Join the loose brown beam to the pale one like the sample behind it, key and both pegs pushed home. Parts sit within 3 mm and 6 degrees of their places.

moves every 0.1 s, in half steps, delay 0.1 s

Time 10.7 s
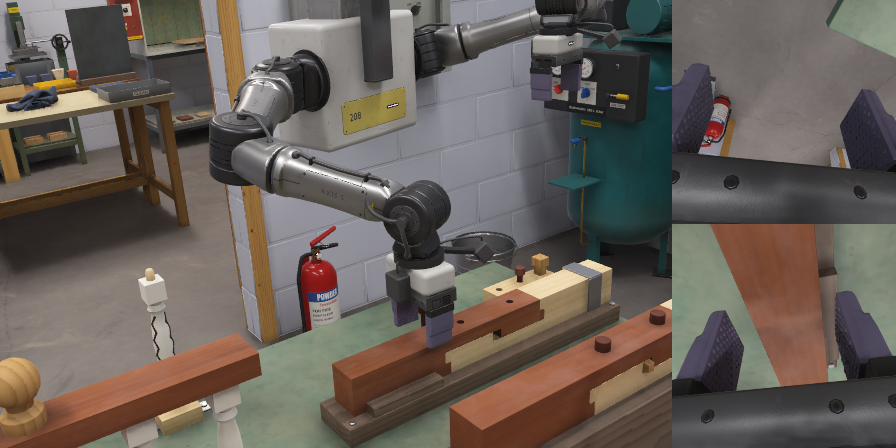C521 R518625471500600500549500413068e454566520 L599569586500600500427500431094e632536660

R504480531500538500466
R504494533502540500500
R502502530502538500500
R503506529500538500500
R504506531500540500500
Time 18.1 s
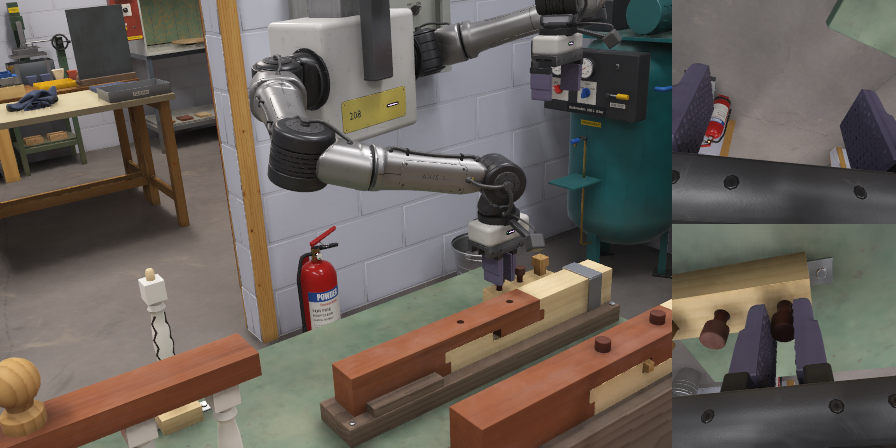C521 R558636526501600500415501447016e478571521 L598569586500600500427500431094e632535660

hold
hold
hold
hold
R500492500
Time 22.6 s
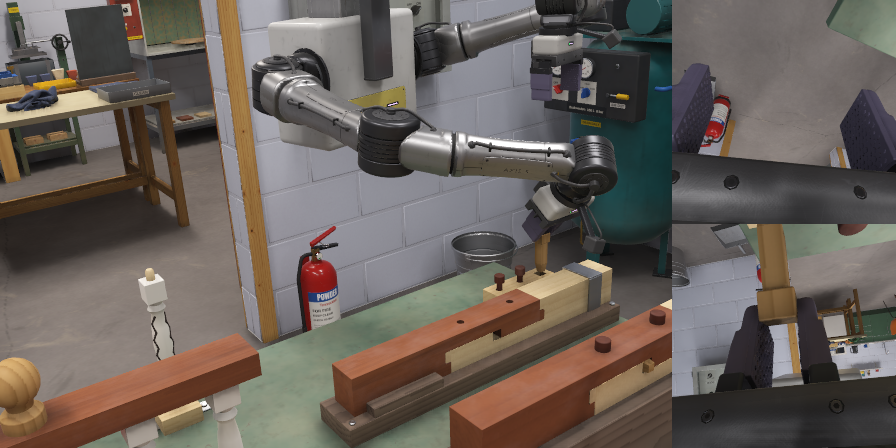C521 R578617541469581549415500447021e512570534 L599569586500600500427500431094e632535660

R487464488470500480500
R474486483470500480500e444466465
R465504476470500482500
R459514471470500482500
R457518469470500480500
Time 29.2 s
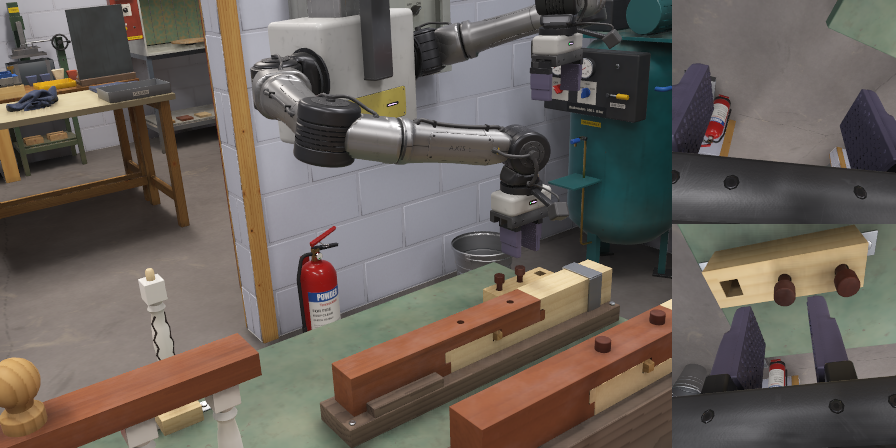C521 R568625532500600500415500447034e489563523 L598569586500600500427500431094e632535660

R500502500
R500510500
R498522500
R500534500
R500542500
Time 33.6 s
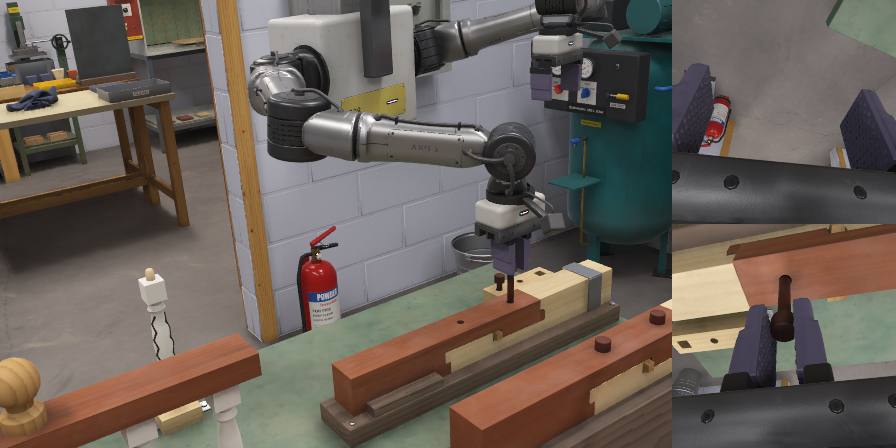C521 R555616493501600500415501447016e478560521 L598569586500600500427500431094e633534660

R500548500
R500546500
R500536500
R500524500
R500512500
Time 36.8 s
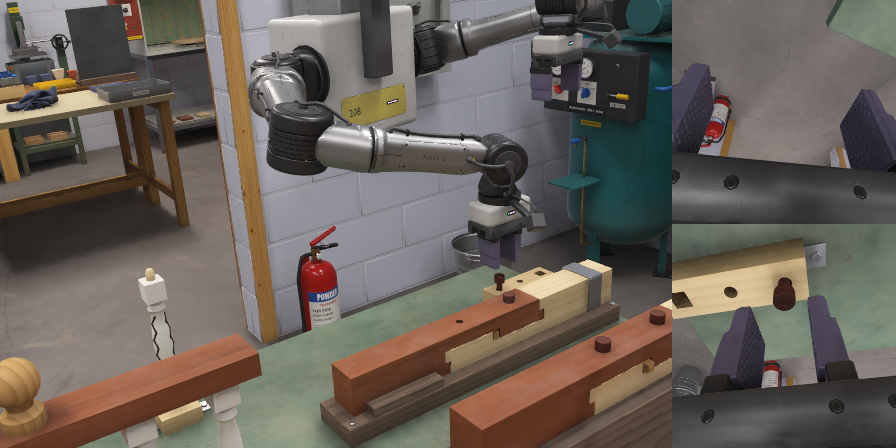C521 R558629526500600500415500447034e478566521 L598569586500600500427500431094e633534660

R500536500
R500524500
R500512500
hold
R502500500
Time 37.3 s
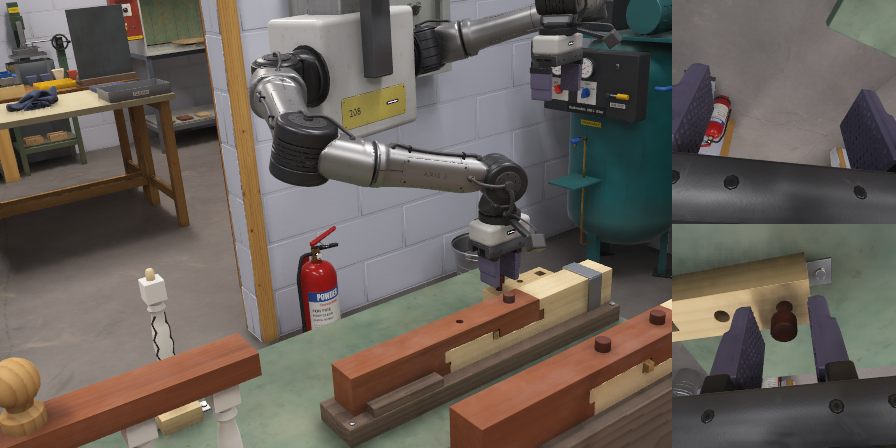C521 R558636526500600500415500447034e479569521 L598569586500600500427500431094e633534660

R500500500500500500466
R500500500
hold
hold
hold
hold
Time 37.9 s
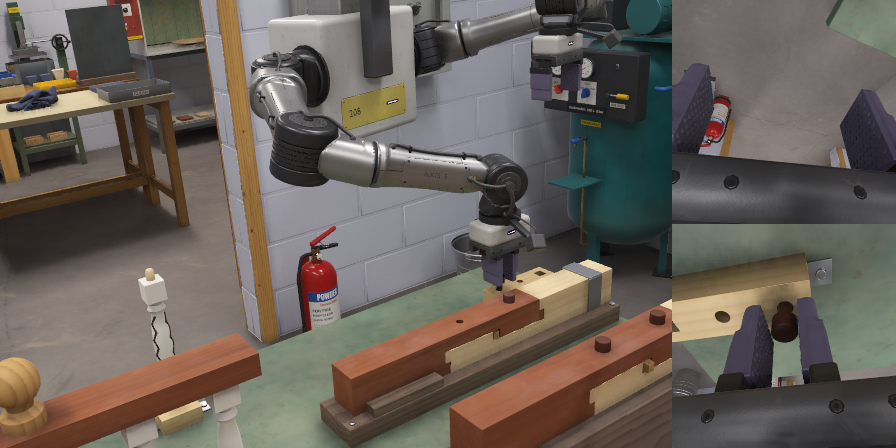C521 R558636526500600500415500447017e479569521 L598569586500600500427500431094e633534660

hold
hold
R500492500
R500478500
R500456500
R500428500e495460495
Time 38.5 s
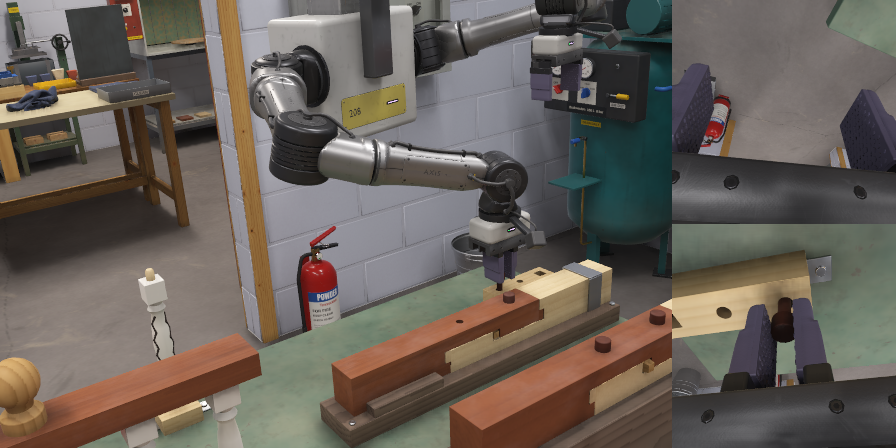C521 R558634526500600500415500447016e479568521 L598569587500600500427500431094e633534660

R497410492e487450494
R489406477e481450494
R475426455
R462456429
R454482412
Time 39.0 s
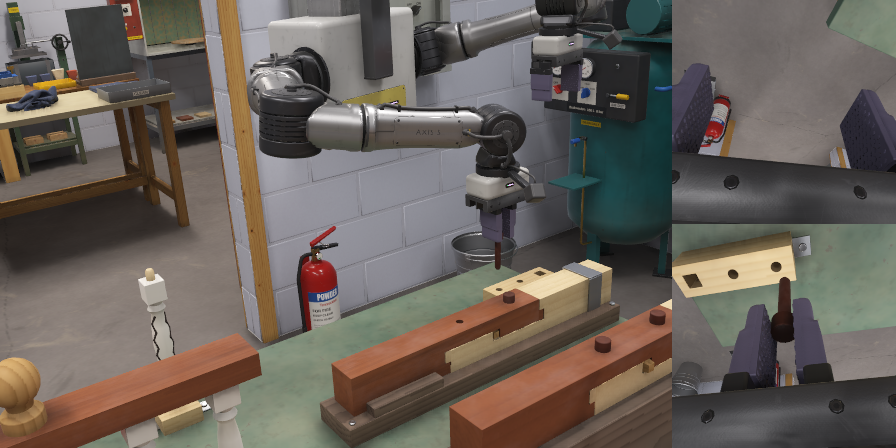C521 R554611519500600500415500447016e472557520 L598569587500600500427500431094e632535660

R451496406
R450502408
R451504406e474498499
R452502408e480494500
R456502412
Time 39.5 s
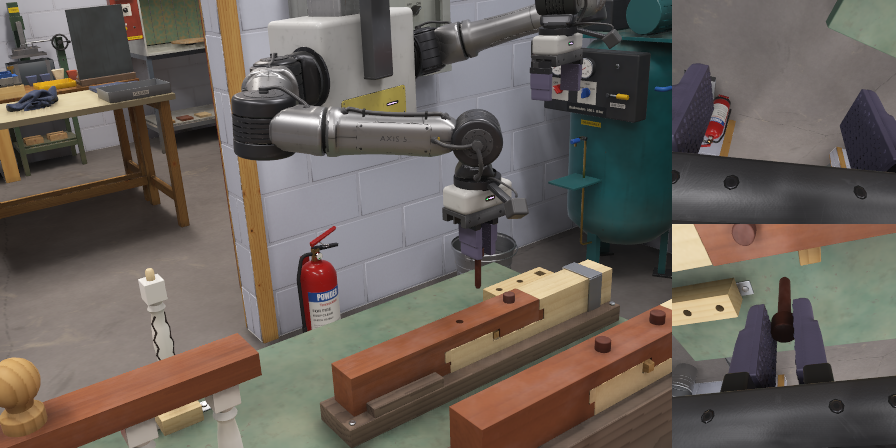C521 R541610493500600501415500447016e464557519 L598569587500600500427500431094e633534660

R462504429
R473502453
R485500472
hold
hold
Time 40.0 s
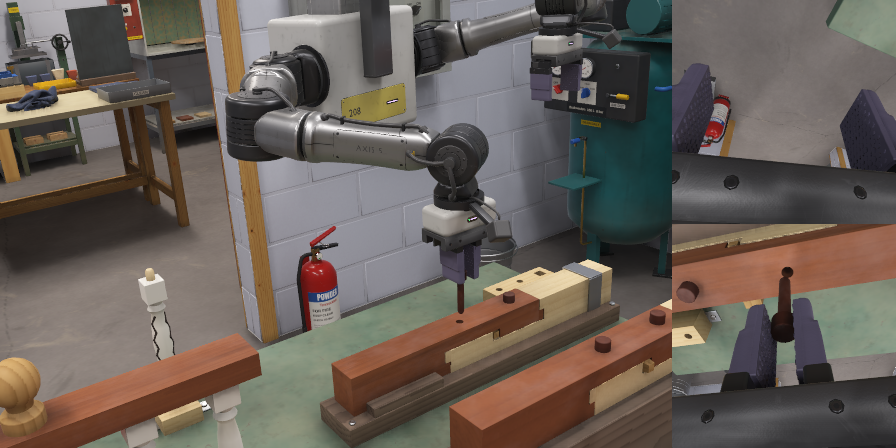C521 R533611479500600500415500447016e462557519 L598569586500600500427500431094e633534660

hold
hold
R500510502
R500522504
R498528502
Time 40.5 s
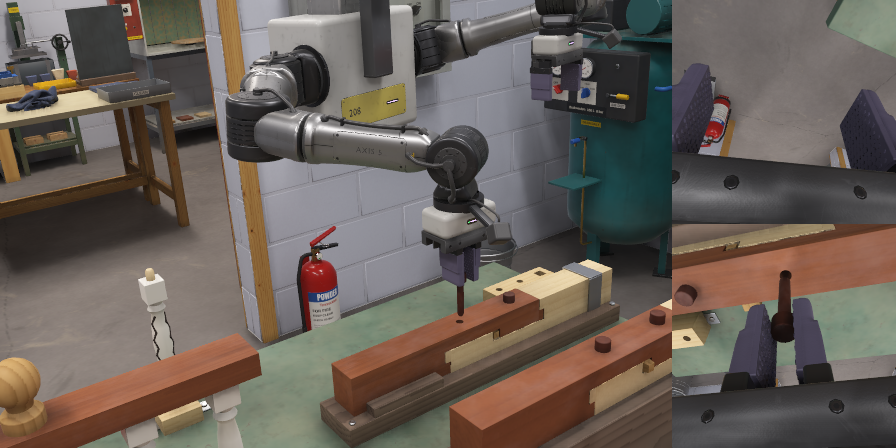C521 R533613480500600500415500447016e462559519 L598569586500600500427500431094e633534660

R498528500500500498500
R500534500
R500542500
R500546500
R500546500e510514499
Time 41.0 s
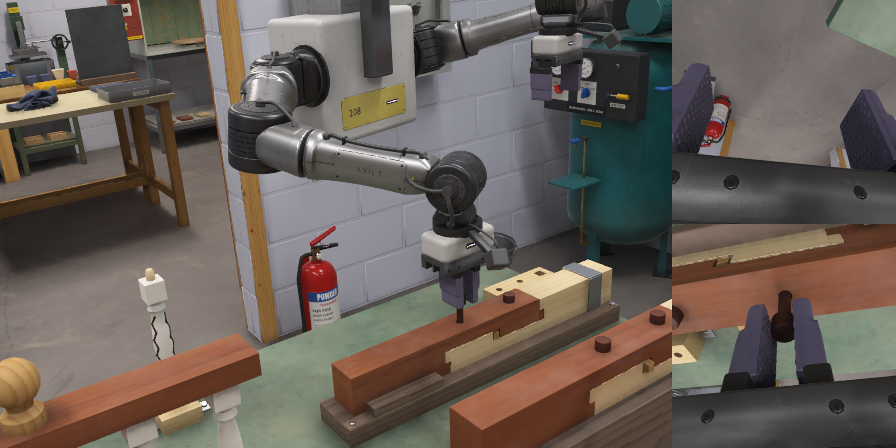C521 R533623480501600500415501447016e463563520 L598569586500600500427500431094e633534660

R500536500
R500524500
R500514500
hold
hold
R500506500500500500520
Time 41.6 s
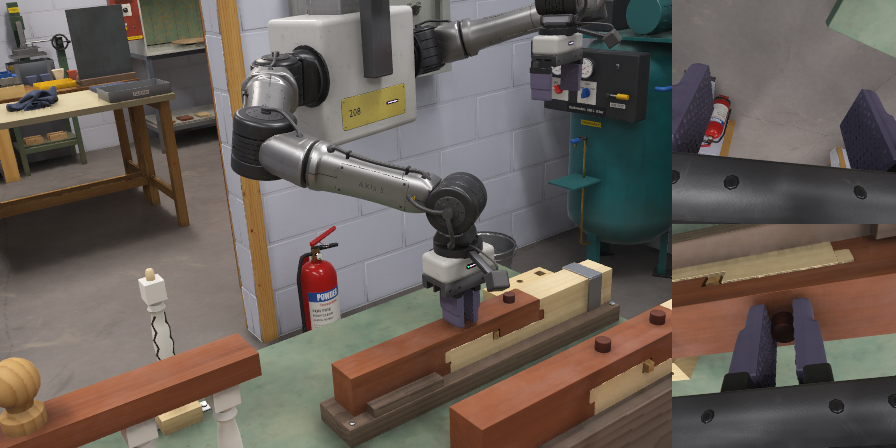C521 R533628480501600500415501447016e464565520 L598569586500600500427500431094e633534660

hold
hold
hold
hold
hold
R496496500500500500524
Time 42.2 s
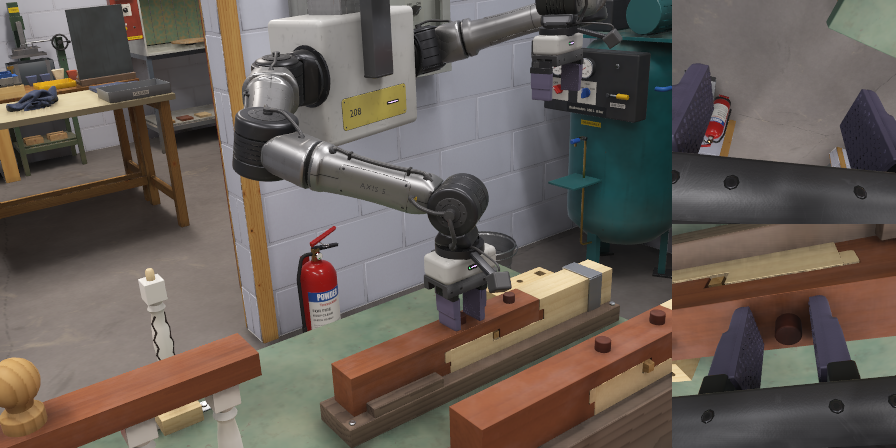C521 R534629480501600500415501447036e464565520 L599569587500600500427500431094e633534660

R496484500
R498460502
R495436507
R487422523
R475422539
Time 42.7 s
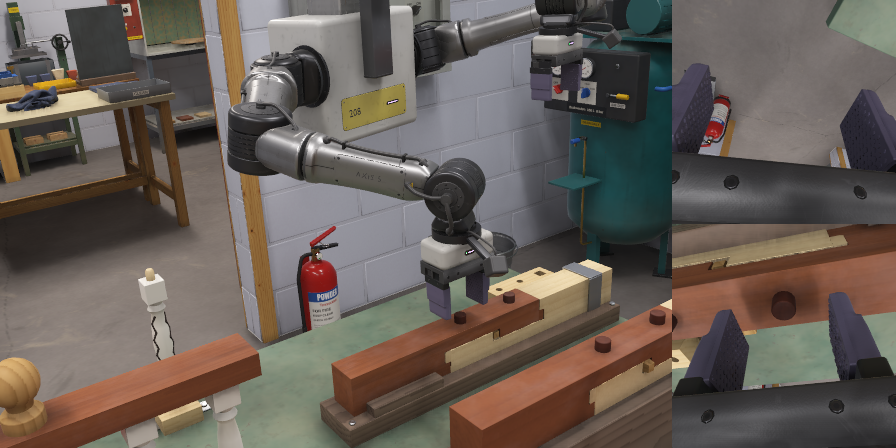C521 R532619481501600500415501447060e459560519 L599569586500600500427500431094e633534660

R468430551500500502500
R466436552e447468506
R473448545e459474505
R480464530e471484505
R490482517e486494502
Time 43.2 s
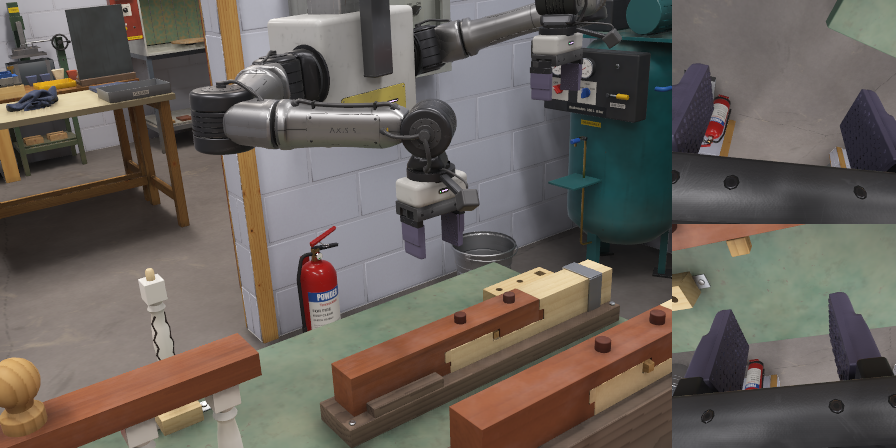C521 R525602493501600500415500447060e447553521 L598569586500600500427500431094e633534660

R497492508e494498501
Re500500500
hold
hold
R505514505500500500460
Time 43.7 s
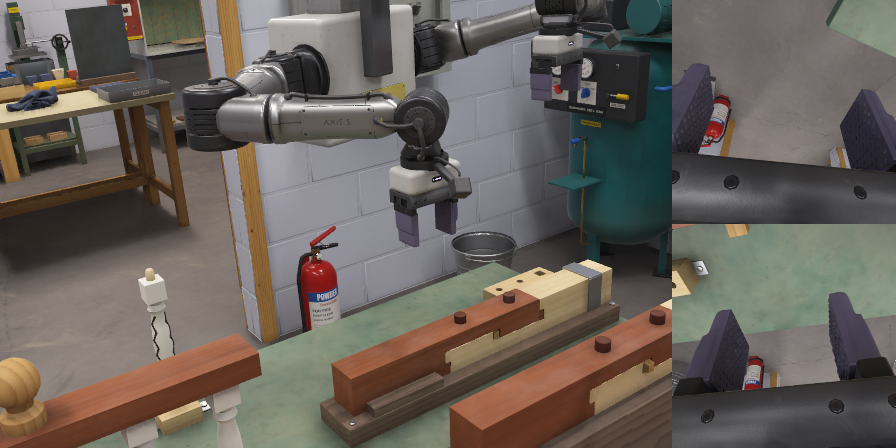C521 R524600495500600500415500447060e446553521 L598569586500600500427500431094e633534660

R511532511500500500460
R522558523500500500460
R529578530500500500460
R532594532500500500460e533532496
R531598530500500500460e530530498
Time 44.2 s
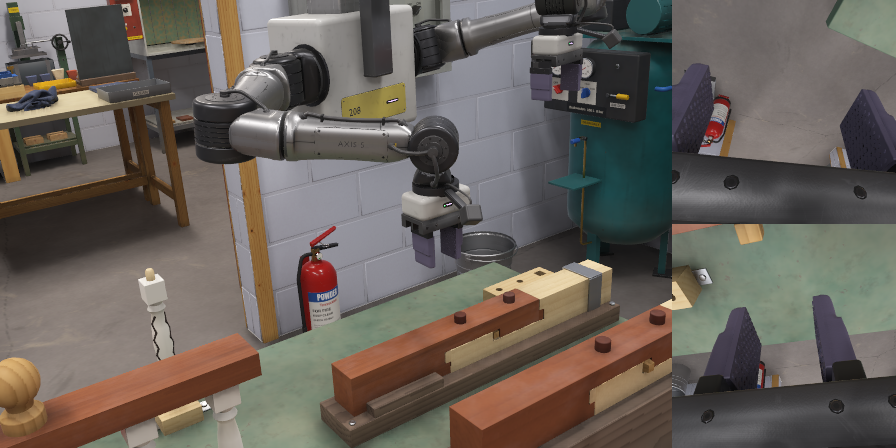C521 R530617501500600500415500447031e451559520 L598569586500600500427500431094e633534660

R522598519
R513594508
R506572503
R502546500
R500520498
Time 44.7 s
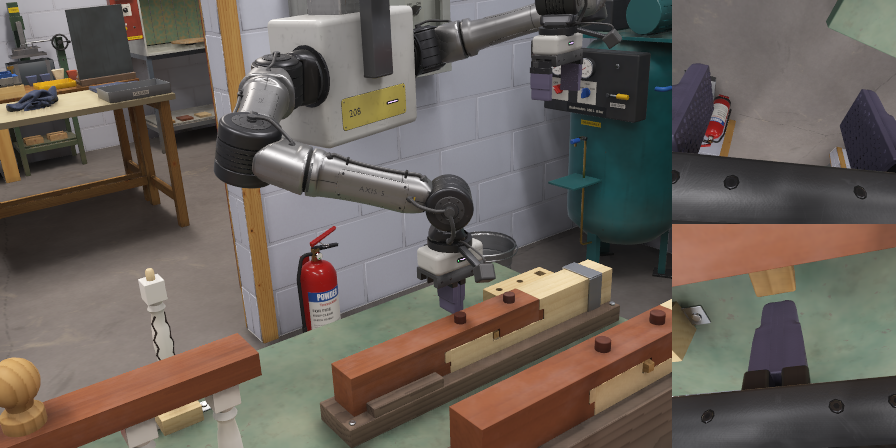C521 R533638503500600500415500447000e457568520 L598569587500600500427500431094e633534660

hold
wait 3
R503500494
R505500491
R508500487
R510500487
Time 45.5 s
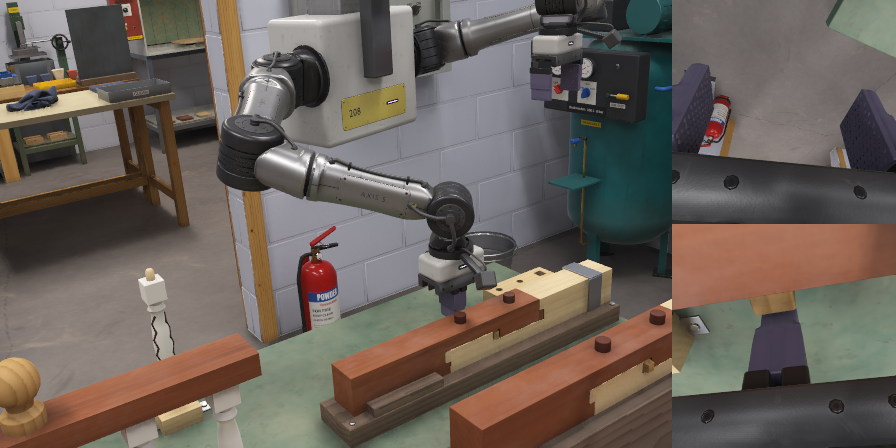C521 R534639502500600500415500447000e459569520 L598569586500600500427500431094e633534660

R508500487
R507500489
hold
hold
hold
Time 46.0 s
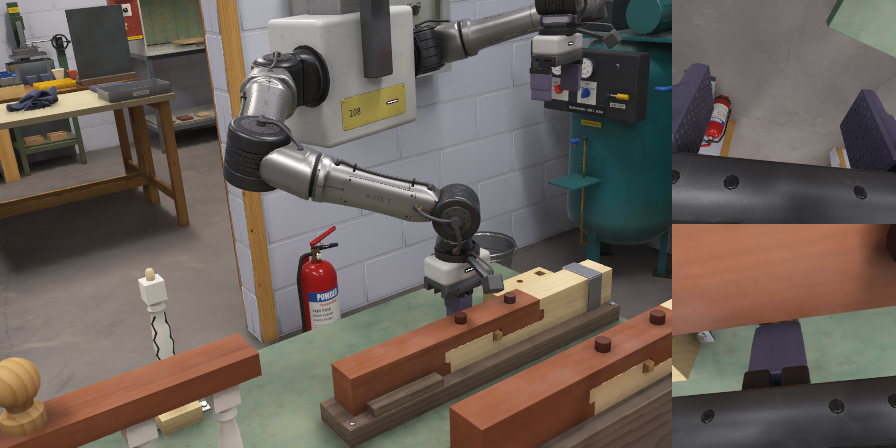C521 R536639499500600500415500447000e460569520 L598569587500600500427500431094e633534660

R493496509
R485486522498500500540
R480456530
R480422530500500500540e468462498
R483400526502500500540e470448498
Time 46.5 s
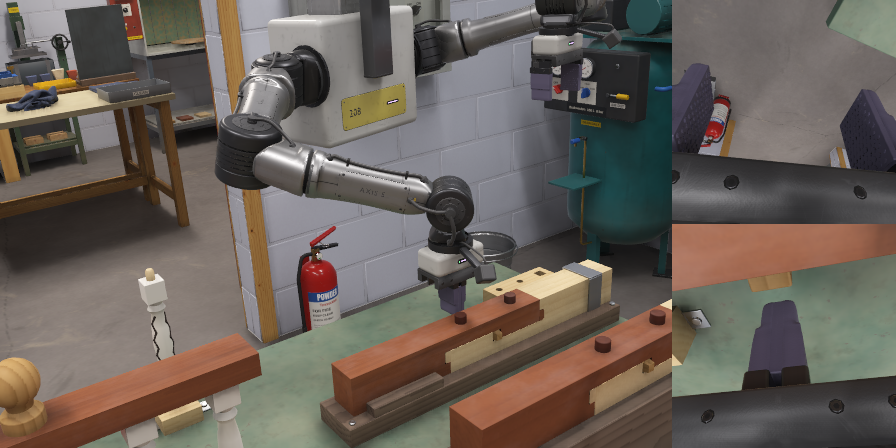C521 R532632504500600499415500447000e454564520 L598569587500600500427500431094e633534660

R487392523502500500540e472452501
R488394521500500500540e476462501
R488402519500500500540e479462504
R492426513502500502533
R495452507
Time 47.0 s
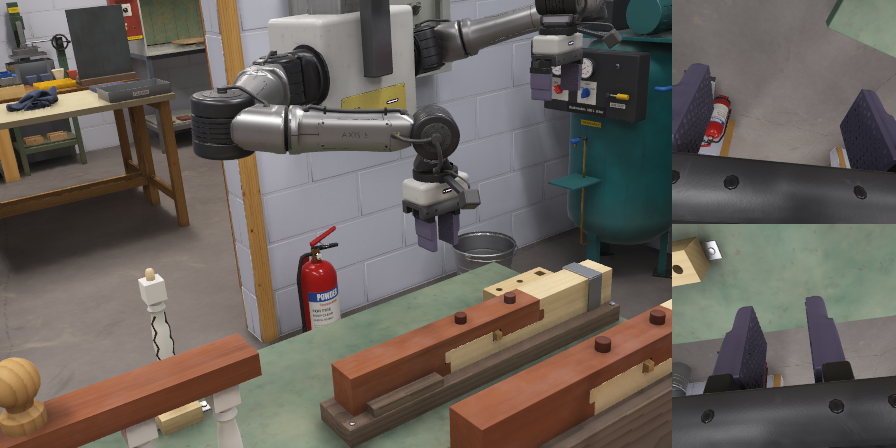C521 R529605510500600499415500447040e448554521 L598570586500600500427500431094e633535660

R500476504500500500500
R500494502
hold
hold
hold
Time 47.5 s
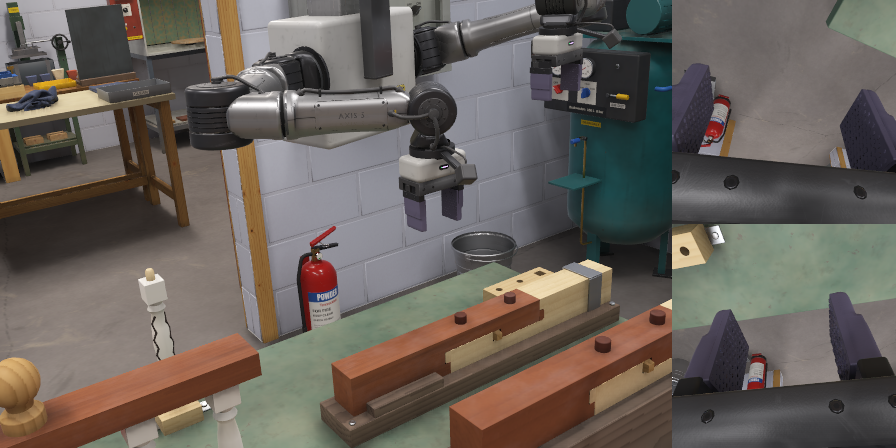C521 R529601511500600500415500447060e448553521 L598569586500600500427500431094e633535660

hold
hold
hold
hold
hold
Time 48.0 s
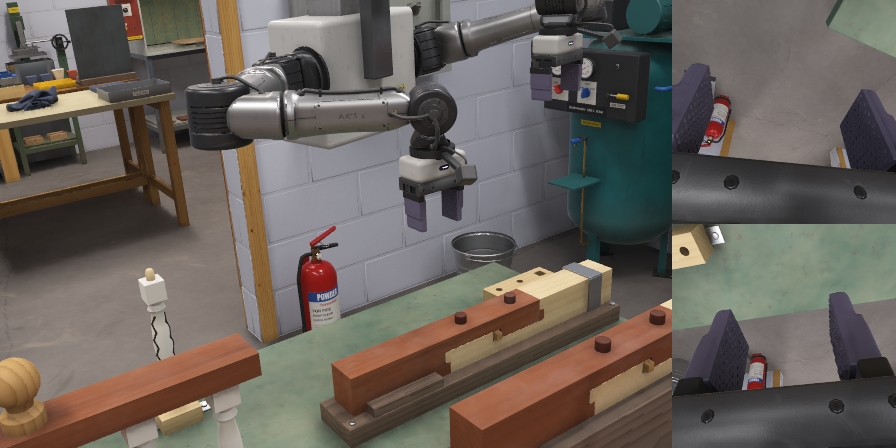C521 R529601511500600500415500447060e448553521 L598569586500600500427500431094e633535660

hold
hold
hold
hold
hold
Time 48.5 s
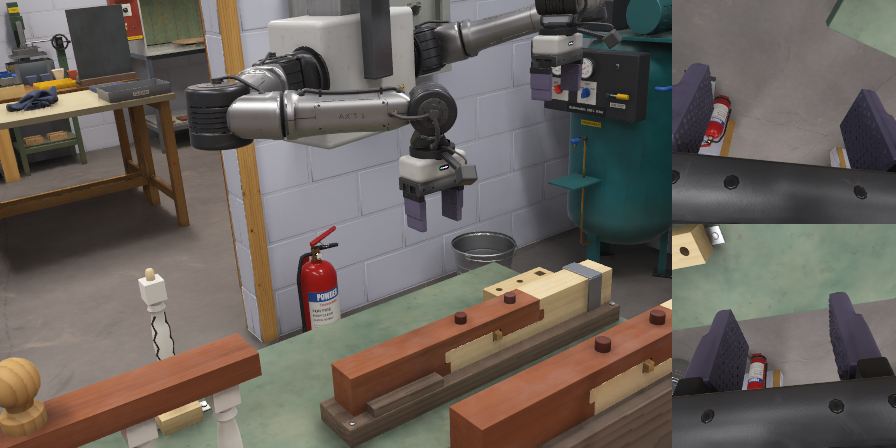C521 R529601511500600500415500447060e448553521 L598569586500600500427500431094e633535660

done
